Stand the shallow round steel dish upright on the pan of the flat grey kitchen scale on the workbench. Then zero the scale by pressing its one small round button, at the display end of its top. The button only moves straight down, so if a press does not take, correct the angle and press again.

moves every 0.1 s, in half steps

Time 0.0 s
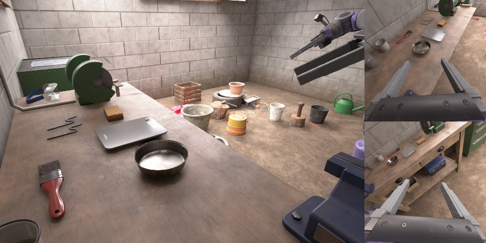C524 R622529493415550483506542591080e717474411 L555521354422554531538502592080e656491425

L500500500500500500495
L486512506494506498500
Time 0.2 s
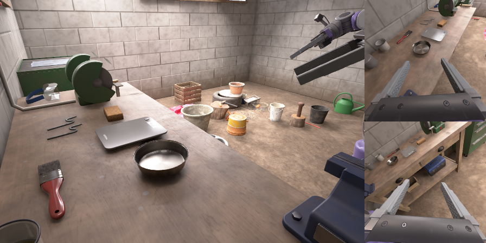C524 R622529493415550483506542591080e717474411 L555521354422554531538503592080e656491425

L463532514486516498489
L447546518482524497500
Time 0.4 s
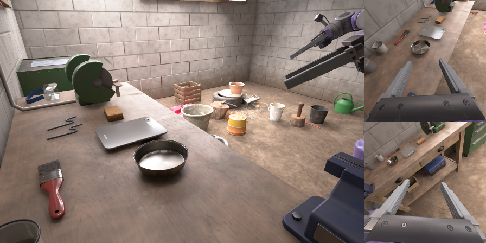C524 R622529493415550483506542591080e717474411 L551524355424556532543507590069e657489421

L442550520478528496494
L439552522476530495500
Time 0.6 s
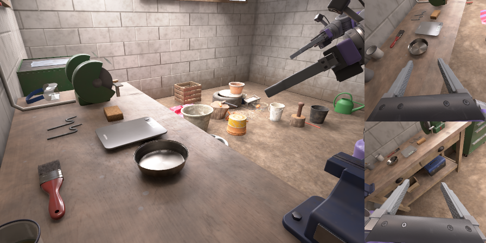C524 R622529493415550483506542591080e717474411 L543531358430561536555514582063e657484414

L439552522476528495494
L440552520478528496500
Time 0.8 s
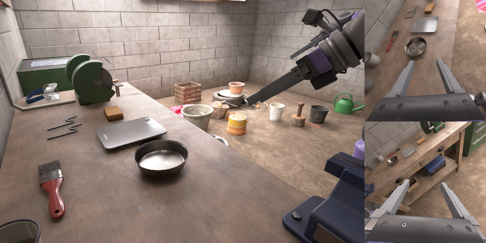C524 R622529493415550483506542591080e717474411 L538535360434564538562519576057e655481406

L440552520479528494494
L440552520476528495500
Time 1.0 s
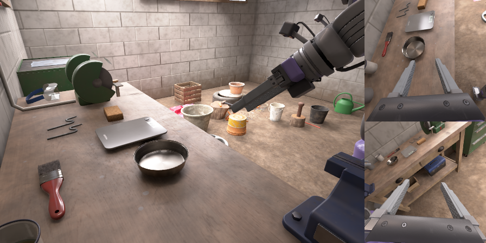C524 R622529493415550483506542591080e717474411 L530543363441570540572524565051e650477399

L440552520476528495494
L440552520476528495500
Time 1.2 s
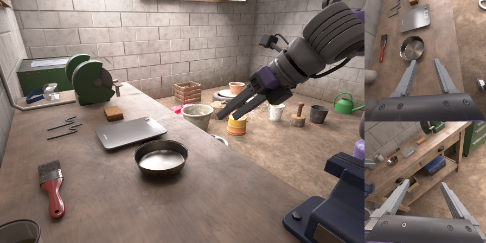C524 R622529493415550483506542591080e717474411 L523548365446575539579528554045e644475394

L440552518478528496494
L442554518478528496500
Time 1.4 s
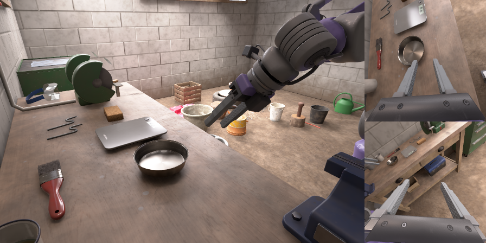C524 R622529493415550483506542591080e717474411 L517554367452579538585531543039e636474389

L442556518476528495495
L450556521478526496500
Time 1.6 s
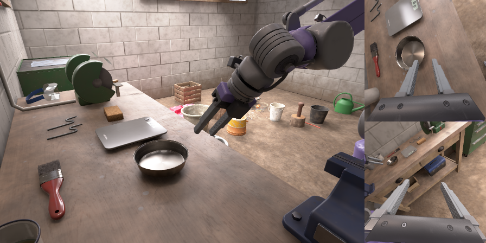C524 R622529493415550483506542591080e717474411 L512559369456582537588532534034e628475386

L459554519480524496500
L475538514487518496500
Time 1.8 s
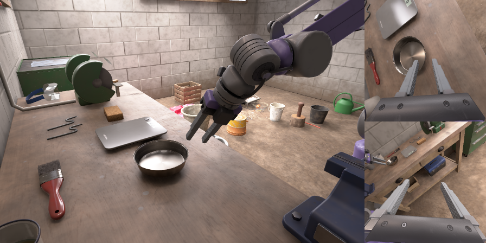C524 R622529493415550483506542591080e717474411 L506566371462586534592533521034e621475383

L490516505494508498500
hold
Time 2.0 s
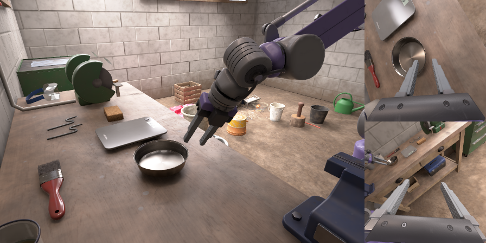C524 R622529493415550483506542591080e717474411 L506567372463587534593533518034e619476383

hold
hold
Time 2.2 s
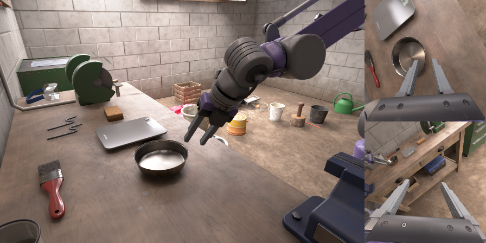C524 R622529493415550483506542591080e717474411 L506567372463586534593533518034e619476383

hold
L491520508
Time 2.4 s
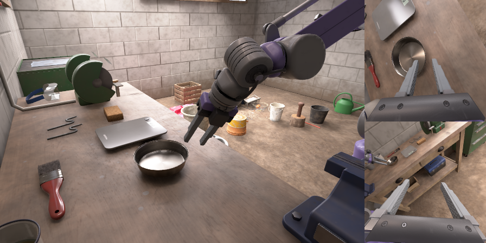C524 R622529493415550483506542591080e717474411 L506568372463586534593533519034e619476383

L482542518
L475554522
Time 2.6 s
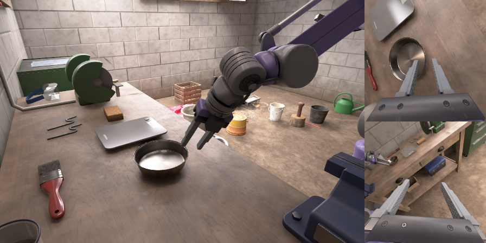C524 R622529493415550483506542591080e717474411 L504572373462586534593533518034e616477382

L475556522
L480546519
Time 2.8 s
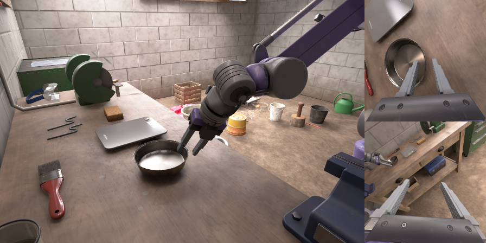C524 R622529493415550483506542591080e717474411 L501579376463586534593533518034e611478382

L486532513
L494516507
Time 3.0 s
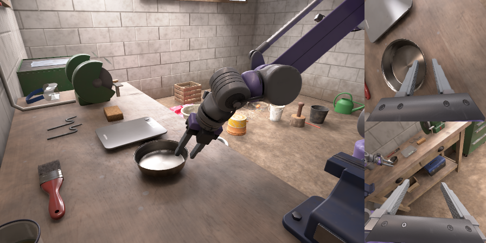C524 R622529493415550483506542591080e717474411 L499582378462586534593533519034e608479381

hold
hold
L501500498500500500466
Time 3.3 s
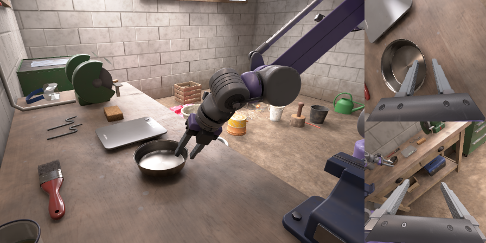C524 R622529493415550483506542591080e717474411 L499582378462586534593533519034e607479381

hold
hold
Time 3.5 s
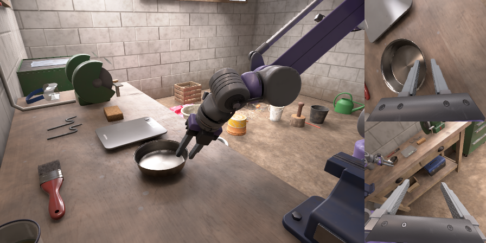C524 R622529493415550483506542591080e717474411 L499582377462586534593533519027e607479381

hold
hold
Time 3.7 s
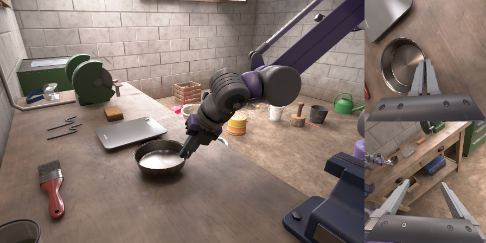C524 R622529493415550483506542591080e717474411 L499582377462586534593533519005e607479381

hold
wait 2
L498470506500500500500
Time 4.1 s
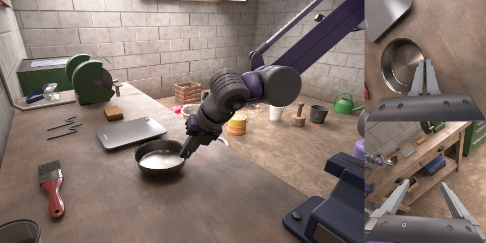C524 R622529493415550483506542591080e717474411 L499582377462586534592533519005e607479381

L492442512500496500500
L476430532499490502500
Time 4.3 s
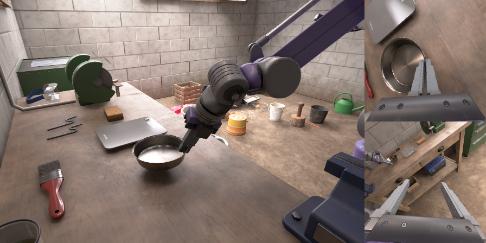C524 R622529493415550483506542591080e717474411 L498576379463587533593532520005e611478382

L459436553499484502500
L444460571499480502500
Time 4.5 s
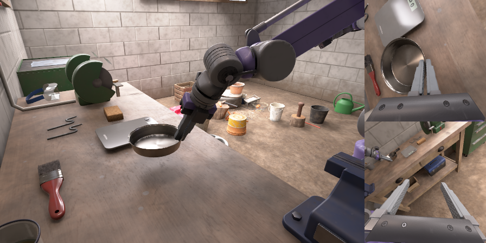C524 R622529493415550483506542591080e717474411 L496571382461587531592532524005e612478384

L436486583501478502500
L434498589501478502500
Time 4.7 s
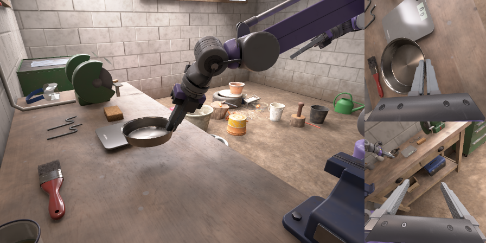C524 R622529493415550483506542591080e717474411 L487568393458587527589532533005e610479385

L435500587501480502500
L435500587501480502500
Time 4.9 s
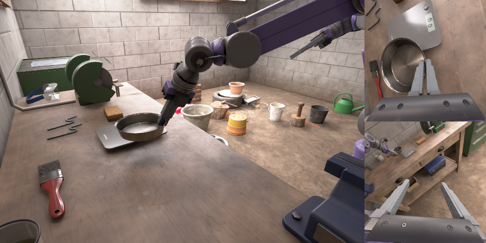C524 R622529493415550483506542591080e717474411 L480568403456587524586532540005e605481387

L435500587501480502500
L435502585499480502500
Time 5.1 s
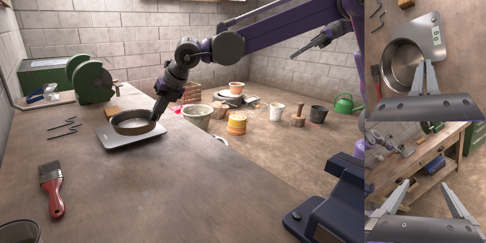C524 R622529493415550483506542591080e717474411 L473568412455587521582532547005e600484390

L438504582499480502500
L448510570499482502500
